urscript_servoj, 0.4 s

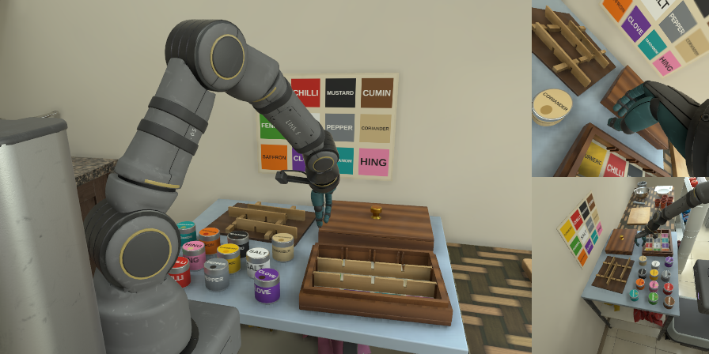R joints 36 23 8 109 44 20 -65, 507 -171 93, 0 3 -100, 100 -4 0, 14, tips 12 26 104, 17 53 105, 3 52 105. Torso joints 516. Base. Camera -365 -323 478, 91 29 -30, 29 -95 -3
servoj([0.6266, 0.4099, 0.1475, 1.9036, 0.7713, 0.3458, -1.1277])
rq_move(212)
set_thumb([0.012, 0.026, 0.104])
set_index([0.017, 0.053, 0.105])
set_middle([0.003, 0.052, 0.105])
set_torso([0.516])
set_base([0.000, 0.000, 0.0000])

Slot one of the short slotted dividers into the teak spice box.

servoj([0.1430, 0.4901, -0.0631, 1.8658, 0.6652, 0.1217, -0.6924])
